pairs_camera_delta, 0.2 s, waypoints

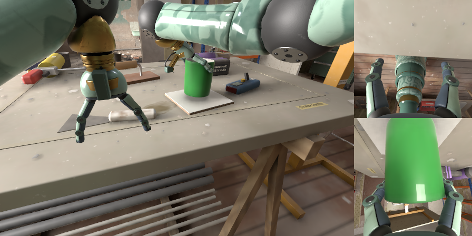R 61 -141 461, 60 32 73, -62 -40 68, 71, tips 0 -40 97, 0 42 97. L -96 21 261, 0 86 50, 95 -15 27, 83, tips 0 50 96, 0 -49 97. Head -18 30. Camera 208, 0 -86 -50

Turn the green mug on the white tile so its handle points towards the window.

R: position x=+1 y=+0 z=-1 rotation rx=+0.0 ry=-10.8 rz=-6.3 grip=-15 thumb thumb_x=+0 thumb_y=+35 thumb_z=-5 index index_x=+0 index_y=-51 index_z=-14 | L: position x=+0 y=+0 z=+0 rotation rx=+0.1 ry=+0.0 rz=+0.0
